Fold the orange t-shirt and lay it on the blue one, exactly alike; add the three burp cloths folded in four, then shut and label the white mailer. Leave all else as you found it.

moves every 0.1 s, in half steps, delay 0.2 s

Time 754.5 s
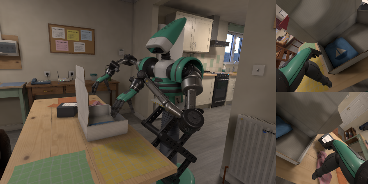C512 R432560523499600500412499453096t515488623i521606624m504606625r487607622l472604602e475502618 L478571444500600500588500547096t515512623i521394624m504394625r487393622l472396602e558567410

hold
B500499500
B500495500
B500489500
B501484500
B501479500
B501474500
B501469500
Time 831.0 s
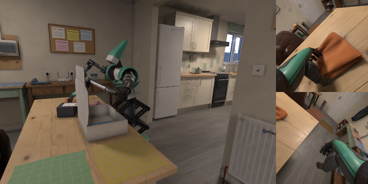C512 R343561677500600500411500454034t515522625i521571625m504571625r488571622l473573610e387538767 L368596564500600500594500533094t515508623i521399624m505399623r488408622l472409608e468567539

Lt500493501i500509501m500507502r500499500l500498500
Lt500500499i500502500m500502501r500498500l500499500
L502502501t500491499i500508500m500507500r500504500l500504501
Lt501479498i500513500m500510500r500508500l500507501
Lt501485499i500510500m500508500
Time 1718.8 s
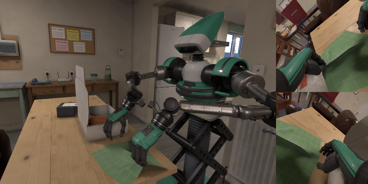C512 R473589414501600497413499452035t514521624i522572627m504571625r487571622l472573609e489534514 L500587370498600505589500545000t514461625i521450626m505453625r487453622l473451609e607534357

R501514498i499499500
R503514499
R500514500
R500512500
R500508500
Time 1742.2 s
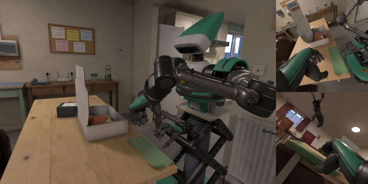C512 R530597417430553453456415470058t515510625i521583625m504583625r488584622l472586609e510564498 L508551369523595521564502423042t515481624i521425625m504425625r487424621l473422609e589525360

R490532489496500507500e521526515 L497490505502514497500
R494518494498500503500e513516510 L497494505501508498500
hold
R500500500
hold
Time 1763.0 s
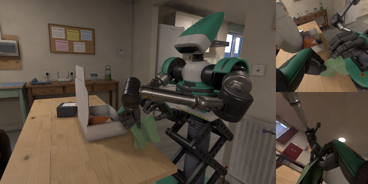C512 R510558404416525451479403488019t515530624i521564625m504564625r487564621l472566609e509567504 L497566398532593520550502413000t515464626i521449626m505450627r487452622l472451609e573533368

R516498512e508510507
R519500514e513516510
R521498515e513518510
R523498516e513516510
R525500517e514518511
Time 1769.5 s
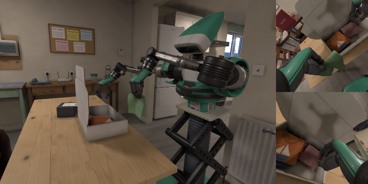C512 R442560490491600495409490461019t515530624i521564625m504564625r487564621l472566609e508525578 L498545442514599508590484540000t516463626i521449626m505450627r487453622l472451609e561508377

R493496512
L500500504500498500500
hold
R501500498
hold
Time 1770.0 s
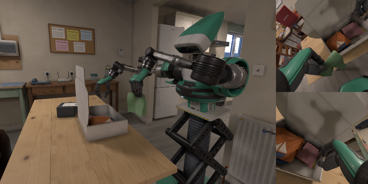C512 R440560493495600497408495460019t515530624i521564625m504564625r487564621l472566609e508525578 L498545446515599508587483547000t516463626i521449626m505450627r487453622l472451609e557507381

hold
hold
hold
hold
hold
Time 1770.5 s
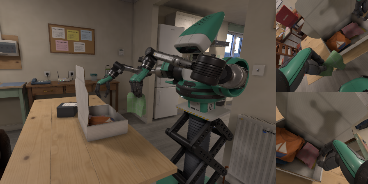C512 R440560493495600497408495460019t515530624i521564625m504564625r487564621l472566609e508525578 L498545446515599508587483546000t516463626i521449626m505450627r487453622l472451609e557507381

hold
hold
hold
hold
hold
hold
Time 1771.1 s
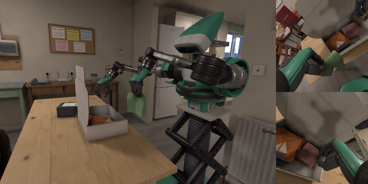C512 R440560493495600497408495460019t515530624i521564625m504564625r487564621l472566609e508525578 L498545446515599508587483546000t516463626i521449626m505450627r487453622l472451609e557507381

hold
B500497500
B500490500
B500480500
B500470500
B500461500
B500455500
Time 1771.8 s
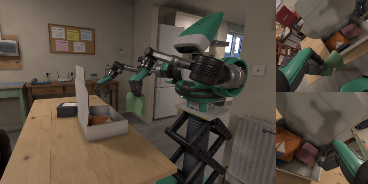C512 R439559496495600498408495460019t515530624i521564625m504564625r487564621l472566609e506525582 L496544449515599509587483546000t516463626i521449626m505450627r487453622l472451609e555507385

B500450500
B500447500
B500447501
B500448500
B500451500
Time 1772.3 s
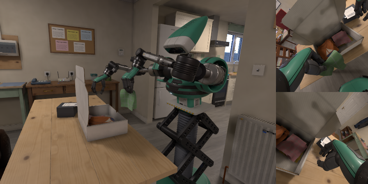C512 R426560519495600497408495460019t515530624i521564625m504564625r487564621l472566609e494525604 L484545472515599509587483546000t516463626i521449626m505450627r487453622l472451609e543507407

B500456500
B500463500
B500471500
B500481500
B500491500
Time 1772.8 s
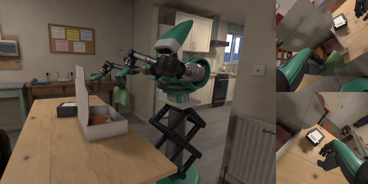C512 R414560542495600497408495460019t515530624i521564625m504564625r487564621l472566609e482525626 L472545495515599508587483546000t516463626i521449626m505450627r487453622l472451609e531507430

hold
hold
hold
hold
hold
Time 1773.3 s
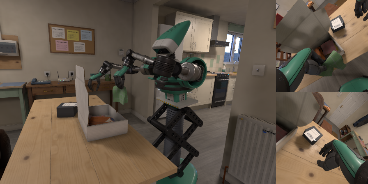C512 R412560546495600497408495460019t515530624i521564625m504564625r487564621l472566609e480525631 L469545499515599508587483546000t516463626i521449626m505450627r487453622l472451609e528507434

hold
hold
hold
hold
hold
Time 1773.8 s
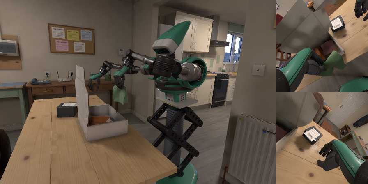C512 R412560546495600497408495460019t515530624i521564625m504564625r487564621l472566609e479525631 L469545499515599508587483546000t516463626i521449626m505450627r487453622l472451609e528507434

hold
hold
hold
hold
hold
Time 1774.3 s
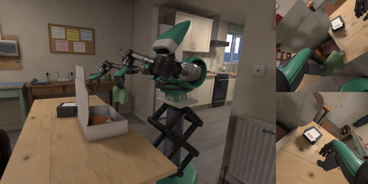C512 R412560546495600497408495460019t515530624i521564625m504564625r487564621l472566609e479525631 L469545499515599508587483546000t516463626i521449626m505450627r487453622l472451609e528507434

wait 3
L505508503
L510518506501500498500
L512524507502500497500
L509524508
L508528507501500498500
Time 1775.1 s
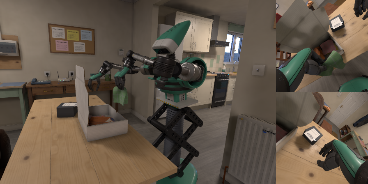C512 R412560546495600497408495460019t515530624i521564625m504564625r487564621l472566609e479525631 L470546499515599509587483546000t516463626i521449626m505450627r487453622l472451609e528508434

L508530507500500496500
L504534505
L501536503501500498500
L499540502
L497542501
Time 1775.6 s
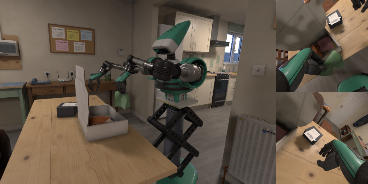C512 R412560546495600497408495460019t515530624i521564625m504564625r487564621l472566609e479525631 L472555501518598509586480546000t516463626i521449626m505450627r487453622l472451609e528512434

L496536500
L492530498
L484522492499500502500e500502500
L474518484498500503500
L464512478
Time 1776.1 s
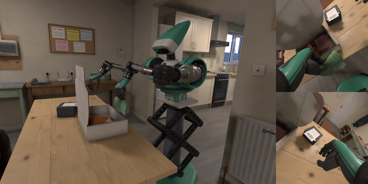C512 R412560546495600497408495460019t515530624i521564625m504564625r487564621l472566609e479525631 L471565501518598510586479546000t516463626i521449626m505450627r487453622l472451609e528517434

L461512476498500503500
L461512479
L465512481498500503500
L468512483
L471512482500498504500
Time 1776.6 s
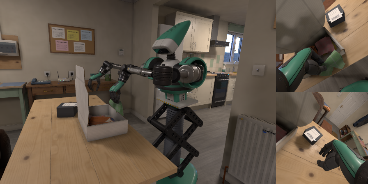C512 R412560546495600497408495460019t515530624i521564625m504564625r487564621l472566609e479525631 L462569496516598508587482546000t516463626i521449626m505450627r487453622l472451609e527518435

L473512483
L474512484499500502500
L475512487498500503500
L477510488498500503500e494498506
L479510488e494496506
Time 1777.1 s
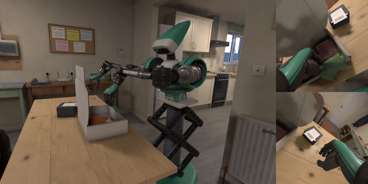C512 R412560546495600497408495460019t515530624i521564625m504564625r487564621l472566609e479525631 L453573492514599508587484547000t516463626i521449626m505450627r487453622l472451609e526520436

L481506489499500502500
L490502494
L498502499
hold
hold
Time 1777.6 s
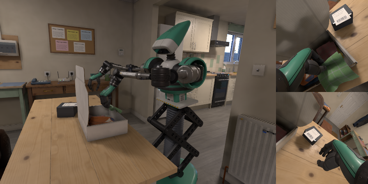C512 R412560546495600497408495460019t515530624i521564625m504564625r487564621l472566609e479525631 L448575489512599506587486547000t516463626i521449626m505450627r487453622l472451609e525520437

hold
hold
hold
hold
hold
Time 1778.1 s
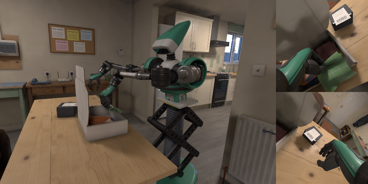C512 R412560546495600497408495460019t515530624i521564625m504564625r487564621l472566609e479525631 L448575489512599506587486547000t516463626i521449626m505450627r487453622l472451609e525520437

hold
hold
hold
hold
hold
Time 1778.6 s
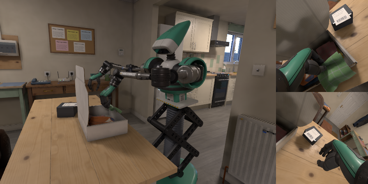C512 R412560546495600497408495460019t515530624i521564625m504564625r487564621l472566609e479525631 L448575489512599506587486547000t516463626i521449626m505450627r487453622l472451609e525520437

hold
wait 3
L493500496
L485502493
L484504492
L482506491
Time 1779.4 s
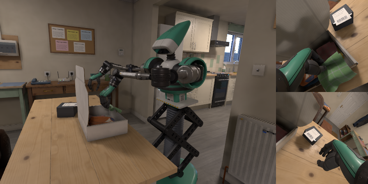C512 R412560546495600497408495460019t515530624i521564625m504564625r487564621l472566609e479525631 L447575488512599506587486547000t516463626i521449626m505450627r487453622l472451609e525520437

L480508490
L478508489
L477508488
L477510488
L477512488
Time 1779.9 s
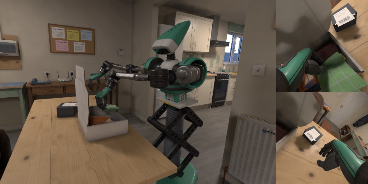C512 R412560546495600497408495460019t515530624i521564625m504564625r487564621l472566609e479525631 L441577486513599507587486547000t516463626i521449626m505450627r487453622l472451609e524522439

L477512488
L477512488
L477514488
L478514487
L477512488
